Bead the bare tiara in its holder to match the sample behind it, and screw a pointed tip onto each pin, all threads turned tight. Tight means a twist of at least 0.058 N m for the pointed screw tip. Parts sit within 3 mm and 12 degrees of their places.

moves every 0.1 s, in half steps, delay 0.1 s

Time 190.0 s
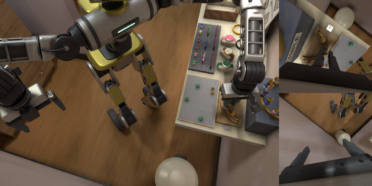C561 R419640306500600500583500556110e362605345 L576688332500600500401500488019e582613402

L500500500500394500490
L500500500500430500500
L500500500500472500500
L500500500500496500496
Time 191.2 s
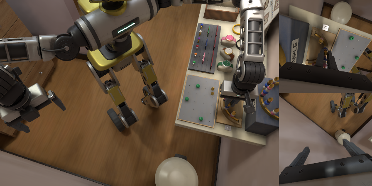C561 R419640305500600500583500556110e362605345 L576688332500600500405500532012e583615402

L500500500500614500500
L500500500500614500500
L500500500500614500500e502506501
L500500500500614500500
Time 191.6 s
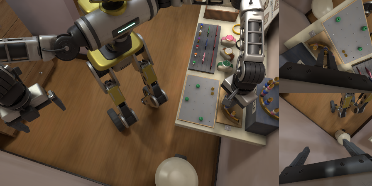C561 R419640306500600500583500556110e362605345 L576688332500600500460500592012e584618402

L500500500500614500500
L500500500500614500500
L500500500500614500500
L500500500500614500500e501502503
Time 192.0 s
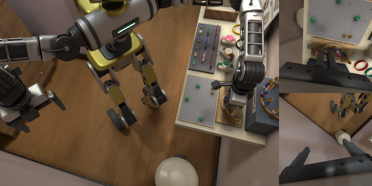C561 R419640306500600500583500556110e362605345 L576688332500600500541500591012e584619403

L500500500500614500500
L500500500500614500500
L500500500500606500500
L500500500500568500500
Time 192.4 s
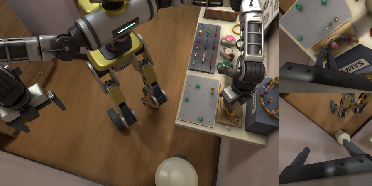C561 R419640305500600500583500556110e362605345 L576688332500600500595500531012e585621403

hold
hold
hold
L500500500500500500510
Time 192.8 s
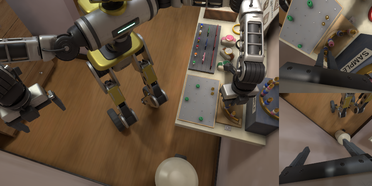C561 R419640306500600500583500556110e362605345 L576688332500600500599500511012e585622403

L500500500500500500507
hold
hold
L500500500500474500500
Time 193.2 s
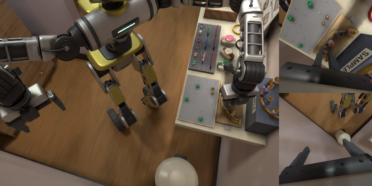C561 R419640306500600500583500556110e362605345 L576688332500600500599500511019e585622403

L500500500500430500500
L500500500500400500500e497490497
L500500500500388500500
L500498500500386500500
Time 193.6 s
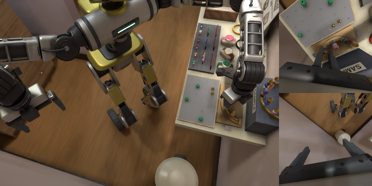C561 R419640306500600500583500556110e362605345 L576688332500600500580500560019e585621403

L499500502500386500500
L500500500500386500500e496486498
L500500500500386500500
L500498500500386500500
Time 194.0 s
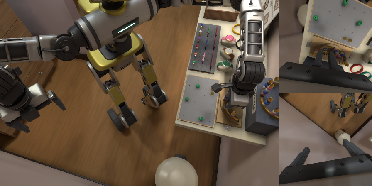C561 R419640306500600500583500556110e362605345 L576688332500600500509500600019e584619403

L500500500500386500500
L500500500500386500500e496488498
L500500500500386500500
L500500500500386500500
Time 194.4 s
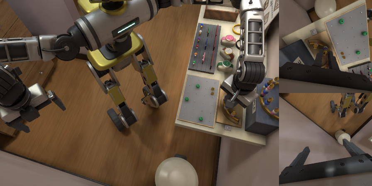C561 R419640306500600500583500556110e362605345 L576688332500600500432500573019e583617402

L500500500500386500500e494486498
L500500500500386500500
L500500500500386500500
L500500500500386500500
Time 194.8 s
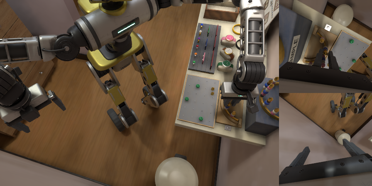C561 R419640306500600500583500556110e362606345 L576688332500600500400500498019e582614402

L500500500500386500500e493482497
L500500500500412500490
L500498500500454500500
L500500500
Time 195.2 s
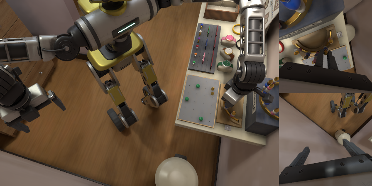C561 R419640305500600500583500556110e362605345 L576687332500600500425500434012e581611401

L500500500500500500500
L500500500500528500500
L500500500500572500496
L500500500500602500500
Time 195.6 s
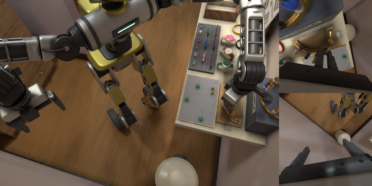C561 R419640306500600500583500556110e362605345 L576688332499600500417500444012e581611401

L500500500500612500500
L500500500500614500500e504510502
L500500500500614500500
L500500500500614500500
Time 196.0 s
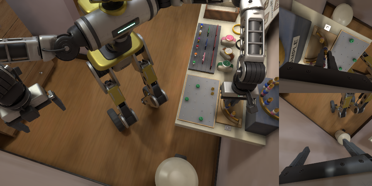C561 R419640306500600500583500556110e362605345 L576688332500600500402500522012e582614402

L500500500500614500500
L500500500499614502500
L500500500499614502500e503506503
L500500500500614500500
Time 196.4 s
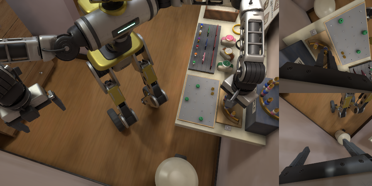C561 R419640306500600500583500556110e362605345 L576688332500600500460500592012e584618402

L500500500500614500500
L500500500500614500500
L500500500500614500500
L500500500500614500500e501502503
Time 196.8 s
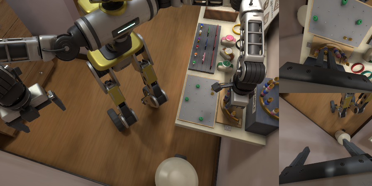C561 R419640306500600500583500556110e362605345 L576688332500600500542500591012e584620403

L500500500500612500500
L500500500500614500500
L500500500500614500500
L500500500500588500500
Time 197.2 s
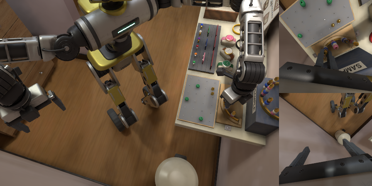C561 R419640305500600500583500556110e362605345 L576688332500600500592500540012e585621403

L500500500500544500500
hold
hold
L499500502500500500510
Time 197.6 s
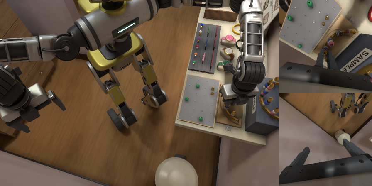C561 R419640305500600500583500556110e362605345 L576688332500600500599500511012e585622403

L499500502500500500507
L500500500
hold
L500500500500492500500
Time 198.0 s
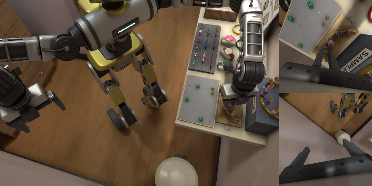C561 R419640306500600500583500556110e362605345 L576688332500600500599500511019e585622403

L500500500500454500500
L500500500500412500500e498492499
L500500500500390500500
L500500500500386500500
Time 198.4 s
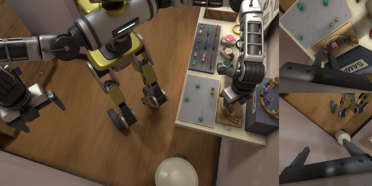C561 R419640306500600500583500556110e362605345 L576688332500600500586500552019e585621403

L500500500500386500500e496488498
L500500500500386500500
L500498500500386500500
L500500500500386500500
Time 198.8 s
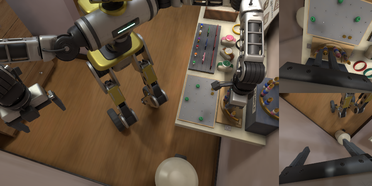C561 R419640306500600500583500556110e362606345 L576688332500600500508500600019e584619402

L500500500500386500500e496486498
L500500500500386500500
L500500500498386499500
L500502500500388500500
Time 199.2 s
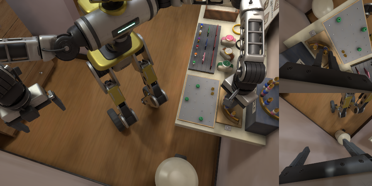C561 R419640306500600500583500556110e362605345 L576687332500600500440500580019e583617402

L500500500500388500500
L500498500500386500500e494484498
L500500500500386500500
L500500500500386500500
